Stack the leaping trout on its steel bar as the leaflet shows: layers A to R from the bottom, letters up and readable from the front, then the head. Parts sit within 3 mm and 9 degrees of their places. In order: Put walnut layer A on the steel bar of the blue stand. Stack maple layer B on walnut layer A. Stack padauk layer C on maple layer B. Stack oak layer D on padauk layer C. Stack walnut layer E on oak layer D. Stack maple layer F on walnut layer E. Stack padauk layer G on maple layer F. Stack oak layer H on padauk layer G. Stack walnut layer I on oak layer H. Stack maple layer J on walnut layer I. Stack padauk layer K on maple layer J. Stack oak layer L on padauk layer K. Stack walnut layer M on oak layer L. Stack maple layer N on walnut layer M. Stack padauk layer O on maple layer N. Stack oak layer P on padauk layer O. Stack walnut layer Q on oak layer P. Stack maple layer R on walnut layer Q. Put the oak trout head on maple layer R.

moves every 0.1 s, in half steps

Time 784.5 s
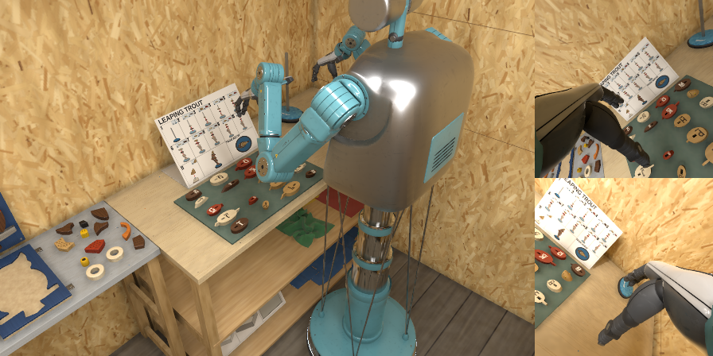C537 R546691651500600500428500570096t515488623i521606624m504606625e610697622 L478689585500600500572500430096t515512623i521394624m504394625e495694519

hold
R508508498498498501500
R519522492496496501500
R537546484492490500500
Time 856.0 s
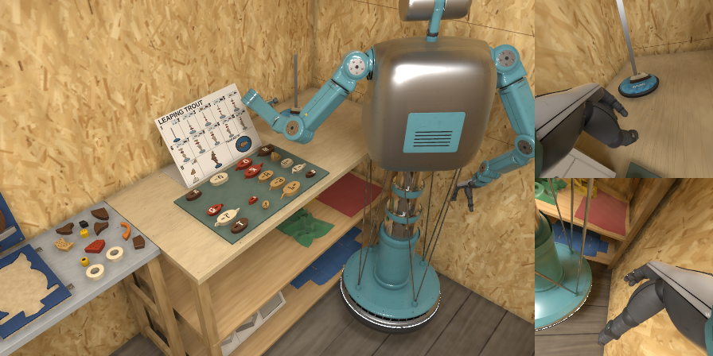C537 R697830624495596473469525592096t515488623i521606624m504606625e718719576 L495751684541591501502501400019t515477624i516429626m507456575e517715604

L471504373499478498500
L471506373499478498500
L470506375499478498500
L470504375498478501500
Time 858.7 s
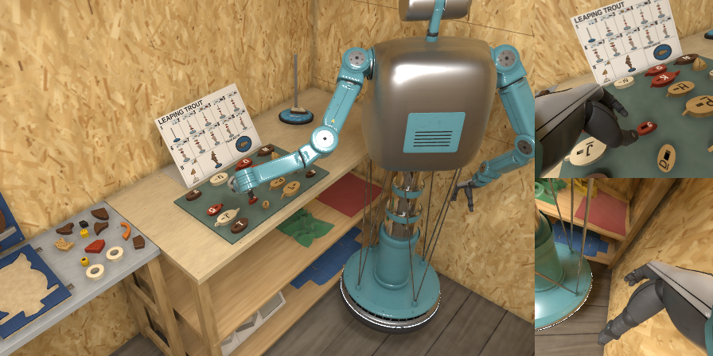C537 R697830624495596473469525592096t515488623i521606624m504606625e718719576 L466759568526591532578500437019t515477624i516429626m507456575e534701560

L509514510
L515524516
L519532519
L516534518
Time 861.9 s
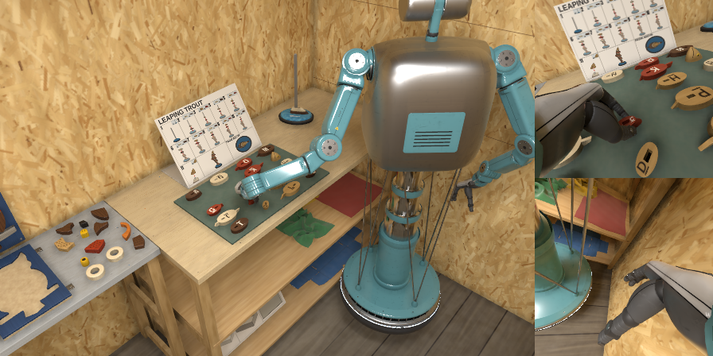C537 R697830623495596473469525592096t515488623i521606624m504606625e718719575 L471770574526591532577500437007t515469625i515437626m507456569e538712568

L500470500
L500450500
L502442499
L500450500
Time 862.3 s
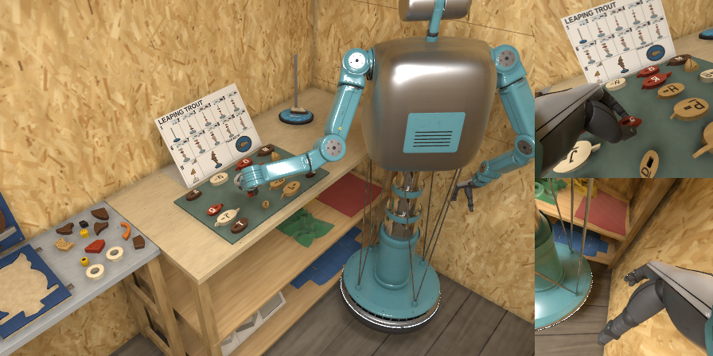C537 R697830624495596473469525592096t515488623i521606624m504606625e718719575 L471761574526591532577500437007t515469625i515437626m507456568e541711566

L500468500
L500486500
hold
hold
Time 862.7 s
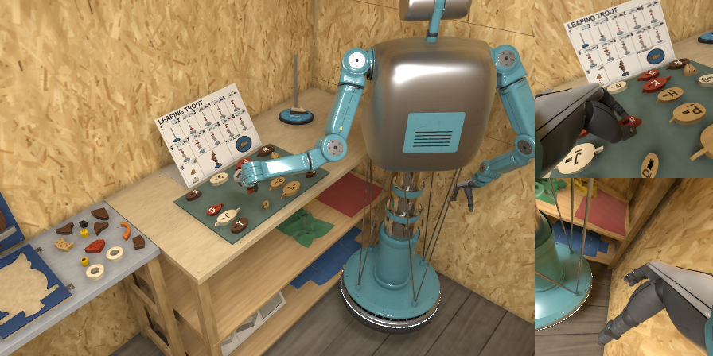C537 R697830624495596473469525592096t515488623i521606624m504606625e718719575 L471757573526591532577500437007t515469625i515437626m507456568e541711565

L503494516501504497500
L507486537500510500500
L515476569500520500500
L523466593500530500500e505520522
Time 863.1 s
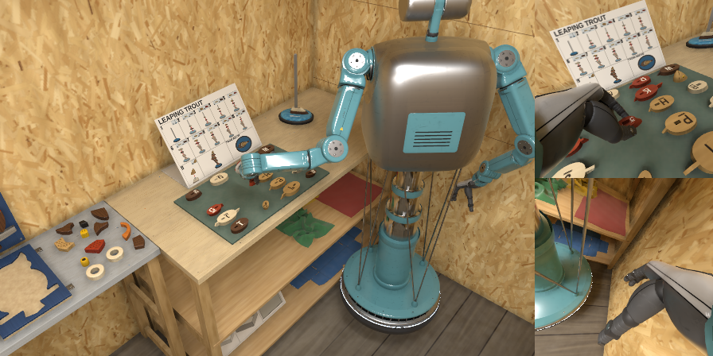C537 R697830623495596473469525592096t515488623i521606624m504606625e718719575 L474753584530591529570500429007t515469625i515437626m507456568e543712566

L525460609500534500500
L527458615502536499500
L528456617502536499500t501495498i501505498m500500499
L526456618502536499500t501492498i501507498m500500498e473496508
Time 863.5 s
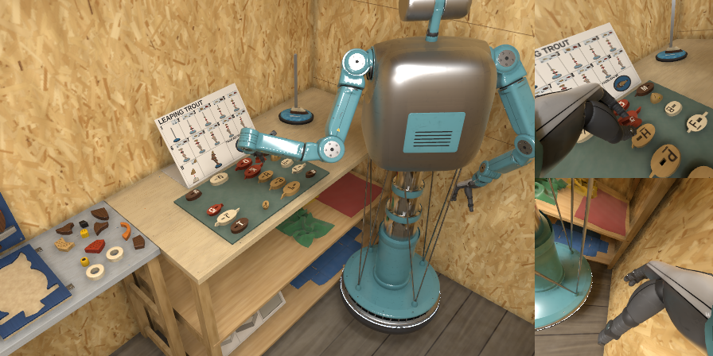C537 R697830624495596473469525592096t515488623i521606624m504606625e718719576 L480744608536591520549500413007t515469624i515438625m507456568e541716571

L526456620501536497500i501507498m500500498
L528456619499538498500m500500498e454502535
L528456619502538499500e449506551
L526456618502534499500m500500498e445502553
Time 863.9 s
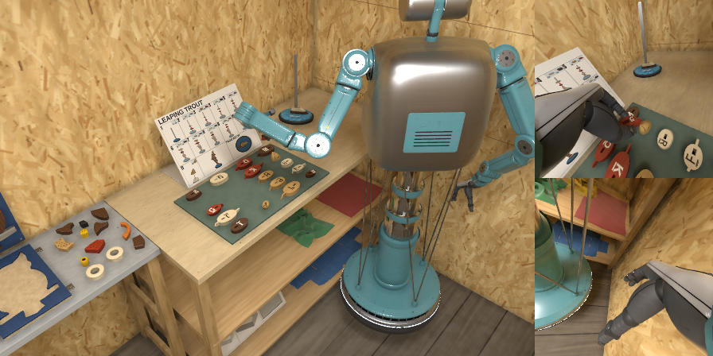C537 R697830624495596473469525592096t515488623i521606624m504606625e718719576 L486734633541591509524500403006t516468624i515438625m507456566e532715577

L527452615502528499500e443496553
L527446613500524500500t501495499i501505499m499500500e444492557
L525440609500516500500t501494499i501506499
L527436607502508499500t500495499m500500501
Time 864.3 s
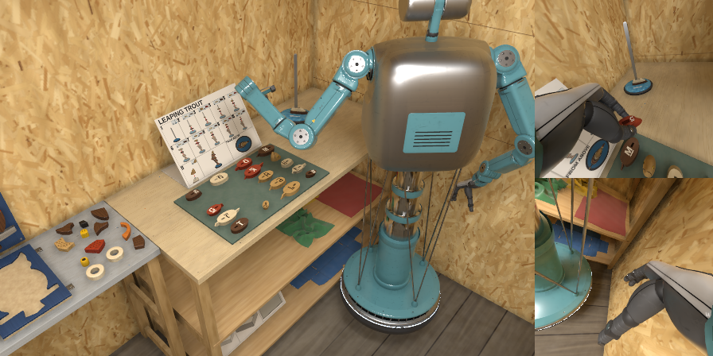C537 R697830624495596473469525592096t515488623i521606624m504606625e718719575 L492723657542591502509499400007t516469625i516437626m506456565e520714589

L526436605502506499500t500494498m500500501
L526434605t500493498i501507498
L526434605502504499500i501508498
L526434605502504499500m500500499
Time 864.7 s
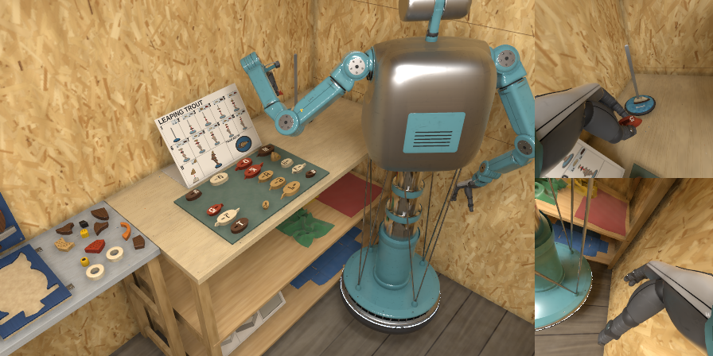C537 R697830624495596473469525592096t515488623i521606624m504606625e718719575 L498709679542591501505499400006t515468624i516438626m506456566e509707603

L524434606502504499500
L525434607502504499500
L527434607502506499500
L526436603
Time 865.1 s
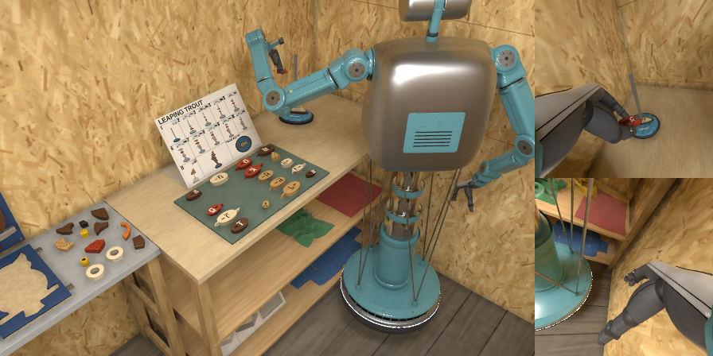C537 R697830624495596472469525592096t515488623i521606624m504606625e718719575 L504696699542591499501499400006t515468624i516438626m506456565e499693619

L521448590502504499500
L517462574502506499500
L514470565504506499500
L513478561504506499500
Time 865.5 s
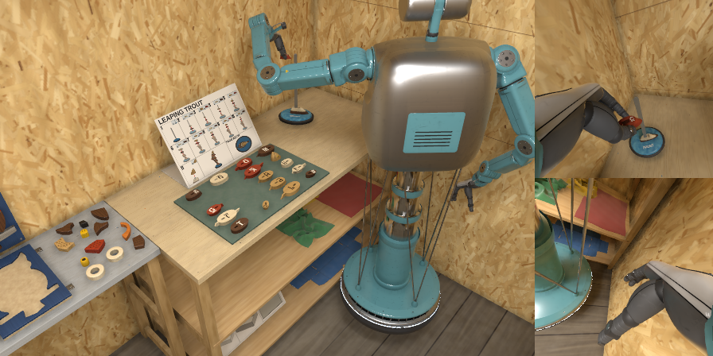C537 R697830623495596473469525592096t515488623i521606624m504606625e718719575 L508686717542591497496499400006t515468624i516438626m506456565e494675629

L512490559504508499500e517498568
L512496559502512499500e534524582
L516500564502516499500i501507498e543518598
L519500574503518501500t501494499i501506498m500500501
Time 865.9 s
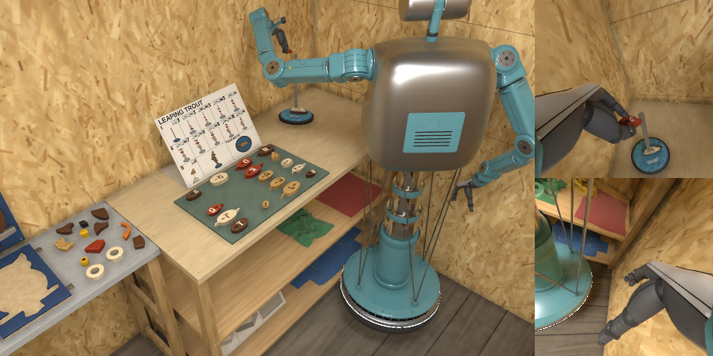C537 R697830624495596473469525592096t515488623i521606624m504606625e718719576 L511686730542590494486500401006t515468624i516438626m506456565e500676646

L519502567501518502500i501507498
L515500548501514502500t501492498i501508498
L508500527m500499499
L503500510500502500500t501493498i501506498
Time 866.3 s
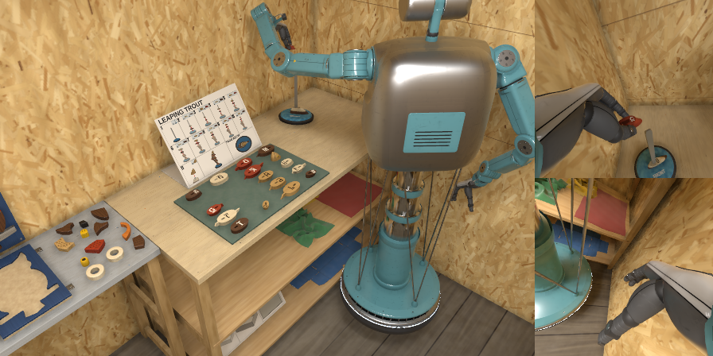C537 R697830624495596473469525592096t515488623i521606624m504606625e718719576 L514686739541591490478499402007t516468625i516438626m506456565e508673660

Lt500496499i500505499m500500501
hold
Lm500501502
Lm500500502
hold
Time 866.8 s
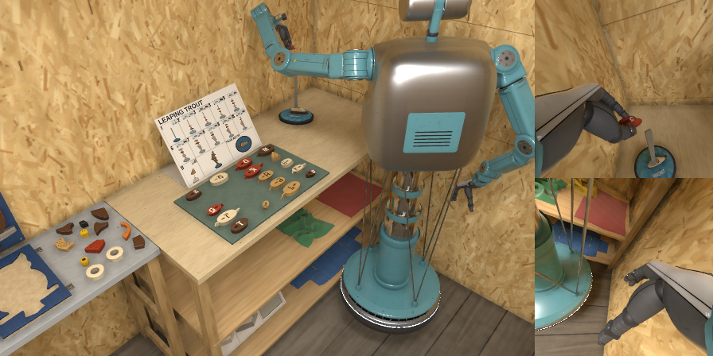C537 R697830623495596473469525592096t515488623i521606624m504606625e718719576 L514686739541591490478499403007t516469625i515437626m506456567e508673660

hold
L505502496
L512502490e489506485
L520504483500502500500
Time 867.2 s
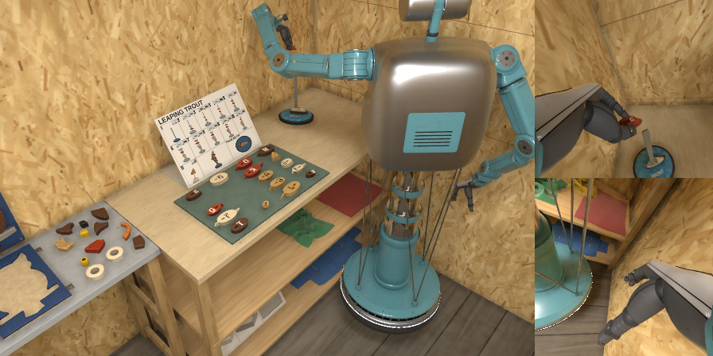C537 R697830624495596473469525592096t515488623i521606624m504606625e718719576 L515686737541591490478499403007t516469625i515437626m506456567e507674659

L523504480500504500500
L523506480
L520508483500502500500
L515510487
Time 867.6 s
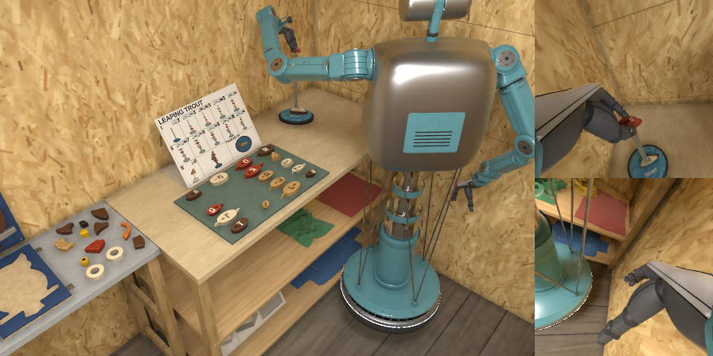C537 R697830623495596473469525592096t515488623i521606624m504606625e718719575 L520687733540591489475499403007t516469625i515437626m506456567e505677654

L508510493
L503510497
L500512500
L500514500
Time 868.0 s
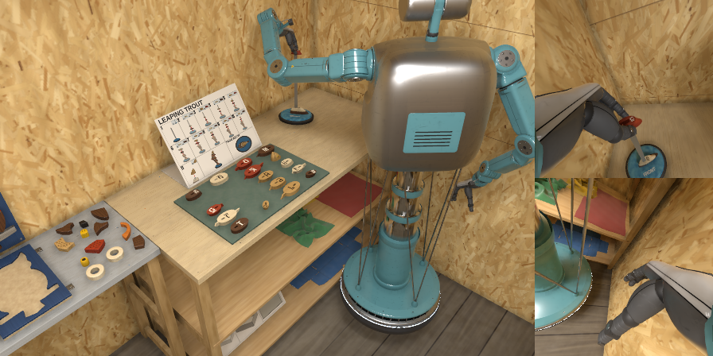C537 R697830623495596473469525592096t515488623i521606624m504606625e718719575 L521690733540591489476499403007t516469625i515437626m506456567e504678652

L500514500
hold
hold
hold
hold
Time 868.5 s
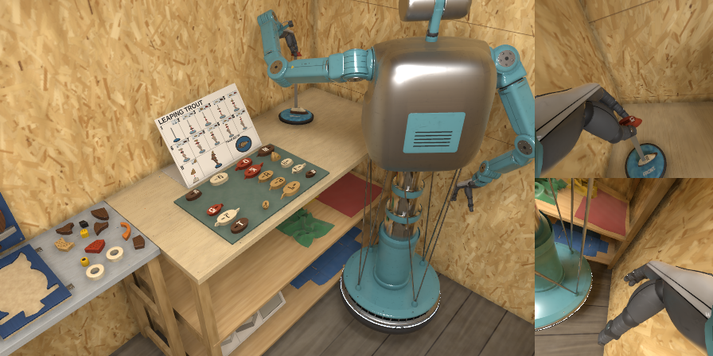C537 R697830623495596473469525592096t515488623i521606624m504606625e718719575 L521691733540591489475499403007t516469625i515438626m506456567e504679652

hold
hold
L498502501
L498506501
L498510501
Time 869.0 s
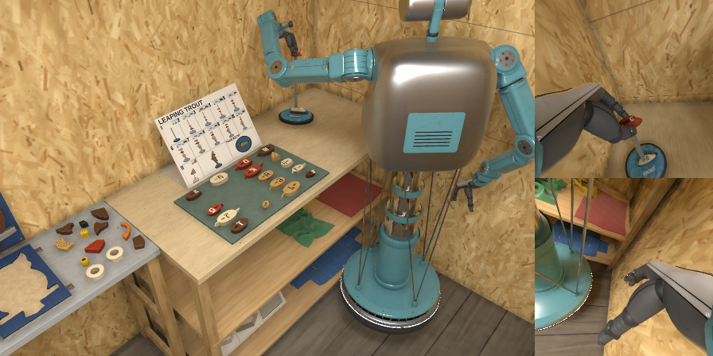C537 R697830623495596473469525592096t515488623i521606624m504606625e718719575 L520692733540591489475499403007t516469625i515438626m506456567e504679652

L498510501
L500510500
hold
hold
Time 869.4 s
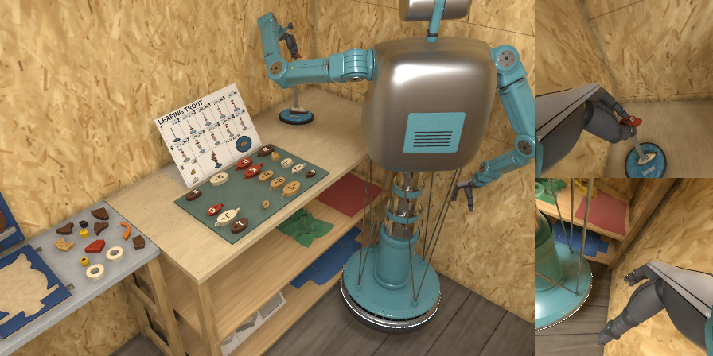C537 R697830623495596473469525592096t515488623i521606624m504606625e718719575 L521693733540591489475499403007t516469625i515438626m506456567e504680651

hold
L498500501
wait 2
L500506500
L500514500
L498526501
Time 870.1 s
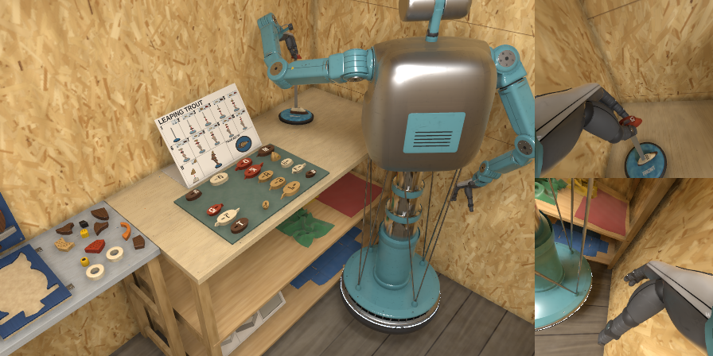C537 R697830623495596473469525592096t515488623i521606624m504606625e718719575 L520695733540591489475499403007t516469625i515438626m506456567e504681651

L498538501
L500554500
L500568500
L498580501
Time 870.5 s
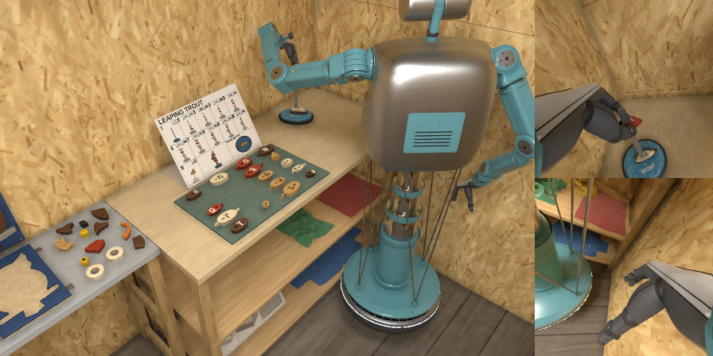C537 R697830623495596473469525592096t515488623i521606624m504606625e718719575 L520706733540591489475499403007t516469625i515438626m506456567e504685648

L498584501
L500586500
L499586498
L499588498
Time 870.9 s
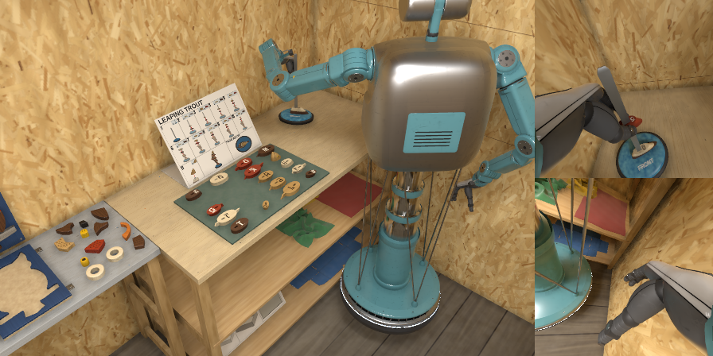C537 R697830624495596473469525592096t515488623i521606624m504606625e718719575 L520724733541591489475499403007t516469625i515438626m506456567e506692646

L500588500
L500586500t498495499m500500501
L500584500
L500584500
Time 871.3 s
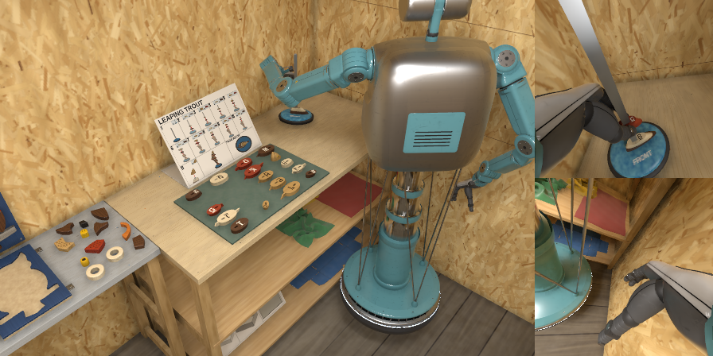C537 R697830623495596473469525592096t515488623i521606624m504606625e718719575 L520742733541591489475499403007t515469625i515438626m507456568e510698646

L498578501
L498560501
L498542501t500494498i501506498
L498526501t500495498m500500499
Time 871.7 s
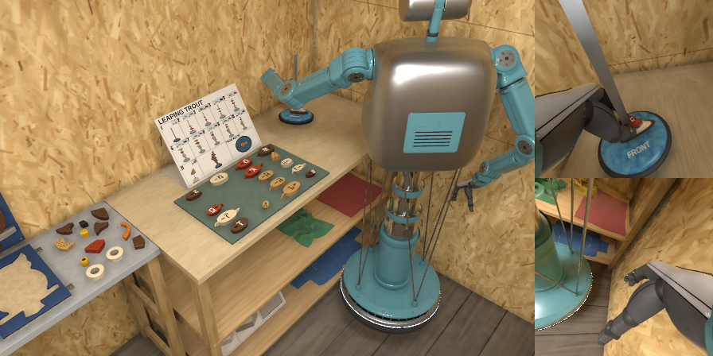C537 R697830624495596473469525592096t515488623i521606624m504606625e718719575 L520756733541591489475499403007t515469625i515438626m507456568e515702649

L500514500t500495499
L500506500
hold
Lt500493498
Li501506498
Lt500494499i501505499
Lt500498500i500502500
L500500500t500501500i500499500
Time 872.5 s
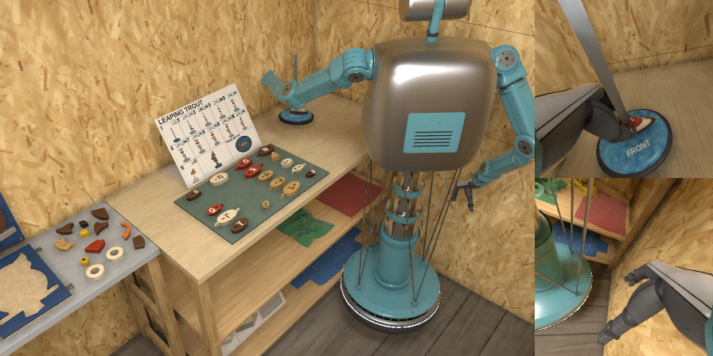C537 R697830624495596473469525592096t515488623i521606624m504606625e718719575 L520757733540591489476499403008t516470625i516438626m507456567e515702649

Lt500502500i500499500
L498498501t500502500i500498500
L492492500t500503500i500498500
L484484503t500505500i500495500m500500501
L469472508t500507500i500492500m500500502
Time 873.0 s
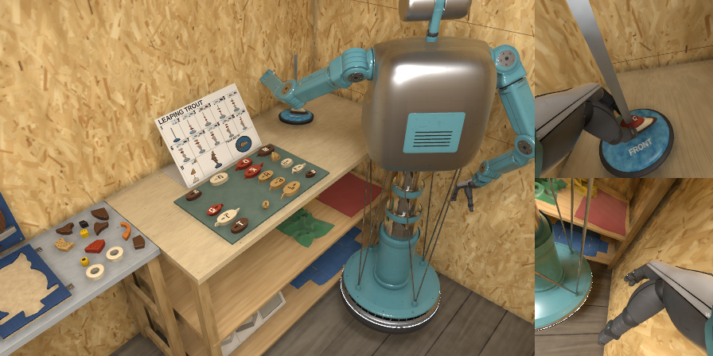C537 R697830624495596473469525592096t515488623i521606624m504606625e718719575 L519756733540591489476499403012t515473625i516435626m507456567e515701650

L457460509m500499503
L455460497500496500500m500499503
L460468479501488502500t500500499m500501505
L472486450501480502500e449500411
